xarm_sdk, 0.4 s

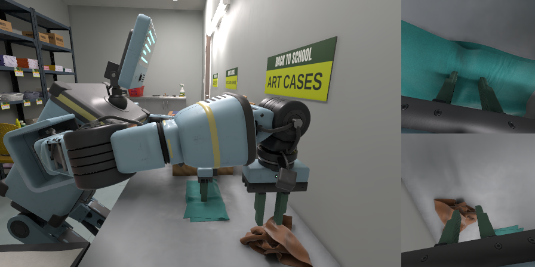R 626 -413 133, 0 5 -100, -100 -10 -1, 29. L 490 -122 15, 0 1 -100, -11 99 1, 39. Base. Camera 495 -791 398, -3 97 -23, 100 3 2
right.set_servo_cartesian([626.4, -413.4, 133.5, -179.6, 2.6, -84.3])
right.set_gripper_position(221)
left.set_servo_cartesian([489.8, -121.9, 14.5, 179.6, 0.1, -173.9])
left.set_gripper_position(305)
base.move(0.0, 0.0, 0.0)

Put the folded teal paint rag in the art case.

right.set_servo_cartesian([626.5, -413.6, 133.3, -179.6, 2.6, -84.3])
left.set_servo_cartesian([490.5, -122.7, 19.1, 179.6, 0.1, -174.4])
left.set_gripper_position(527)
base.move(0.0, -0.1, 0.0)
